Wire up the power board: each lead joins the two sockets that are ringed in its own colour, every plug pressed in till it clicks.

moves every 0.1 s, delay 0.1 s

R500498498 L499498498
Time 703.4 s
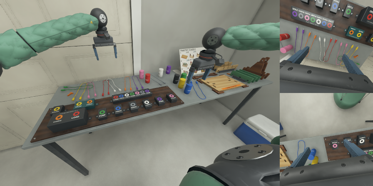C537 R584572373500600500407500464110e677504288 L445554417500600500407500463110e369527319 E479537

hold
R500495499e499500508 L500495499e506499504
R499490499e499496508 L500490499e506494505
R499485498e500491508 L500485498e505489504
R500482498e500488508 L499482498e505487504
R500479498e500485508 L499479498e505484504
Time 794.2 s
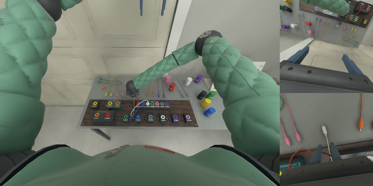C554 R486690378499597525600500503027e586560366 L519548426500600500400500500110e412521363 E500554

hold
R501507500501498500500
R502515502501496500500e504523497
R503522504502494500500e511534494
R503522508504494501500e508532494
R501516511509496501500
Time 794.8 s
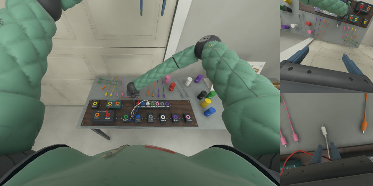C554 R487697380498596527600500509027e589570365 L519548426500600500400500500110e413521363 E500554

R499507515513499501500
R498502515516499502500
R497500515516499502500
R498501513513500502500
R498502510509500502500
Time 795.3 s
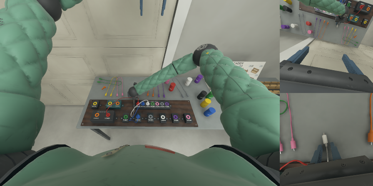C554 R486701387494587549599500512027e589576364 L519548426500600500400500500110e412521363 E500554

R499503509507500501500
R499503508505500500500
R499502504503500500500
hold
hold
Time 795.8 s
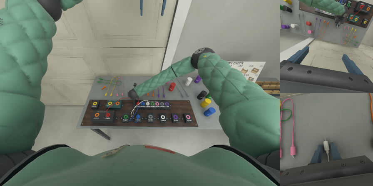C554 R485702392493582557599500512027e588579363 L519548426500600500400500500110e412521363 E500554

hold
R500500499500500500473
hold
hold
hold
hold
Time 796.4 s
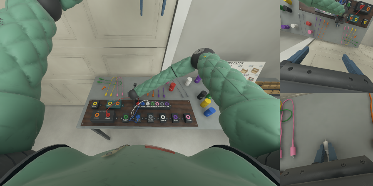C554 R485702392493582557599500512013e588579363 L519548426500600500400500500110e412521363 E500554

hold
R500496499499501500500
R500489499497503500500
R501477499494505499500
R502467498490507499500
R504461494488509500500
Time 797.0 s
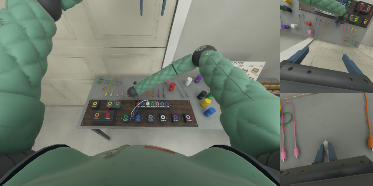C554 R486696391496585552600500507013e589576363 L519548426500600500400500500110e412521363 E500554

R508459490486511500500e510472502
R512460486485511500500e515473500
R514462484484511501500e518477498
R517466482484511502500e521482496
R518468481484512502500e524487494
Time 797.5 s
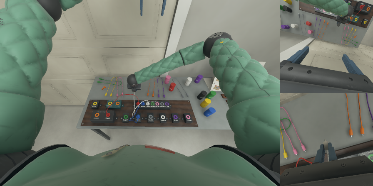C554 R491677386503596528599501488013e596561364 L519548426500600500400500500110e412520363 E500554

R520473479485512502500
R521477477485512503500
R523483474485511504500
R524488474486511505500
R526492472486511506500
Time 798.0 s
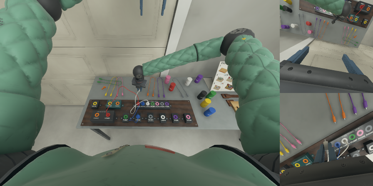C554 R503665373499600499594500465013e617556357 L519548426500600500400500500110e412521363 E500554

R527496470486511506500e539511480
R528498469486511506500e538513478
R528499469486511507500e540513475
R527499469486511508500
R527499469487511508500
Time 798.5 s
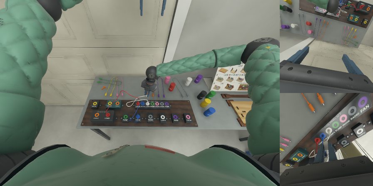C554 R518664357484596476585501447013e639561344 L519548426500600500400500500110e412521363 E500554

R527499469488511508500
R528500469488512509500
R527500469488511510500
R527500470489511510500e536513459
R527501469489511510500e536512456
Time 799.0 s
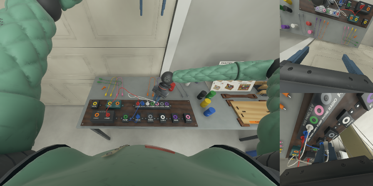C554 R533664342462584462572501430013e662568322 L518548426500600500400500500110e411521363 E500554

R527502470489511511500e534512454
R527505470490511512500e532512452
R526508471491511512500
R521516476491511511500
R513524484493509510500
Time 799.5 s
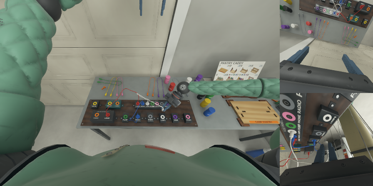C554 R545668329440568458558501418013e676572302 L518548427500600500400500500110e411521363 E500554

R505525492495507507500 L498499499
R501522497497505505500
R499513499498503503500
R499505499
hold
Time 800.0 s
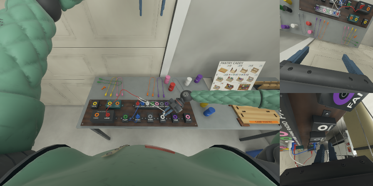C554 R548678326429558460549500413013e679580293 L518549427500600500400500500110e410521363 E500554

hold
hold
hold
R498499499
hold
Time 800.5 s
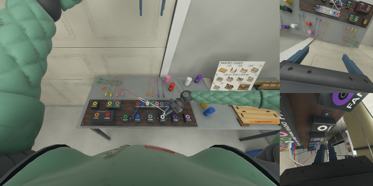C554 R548678326429558460549500413013e679580293 L518548427500600500400500500110e411521364 E500554

R498498499
R498498499
hold
hold
hold
R500504499501500499500
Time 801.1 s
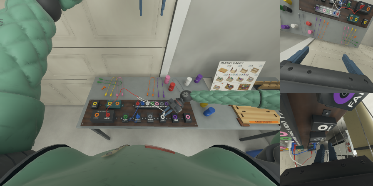C554 R547678326429558460549500413013e679580293 L518548427500600500400500500110e411521364 E500554

R500510499502500497500e494502510
R499514499503500496500
R499515500503500495500
R500515500502500495500
R500512500502500496500
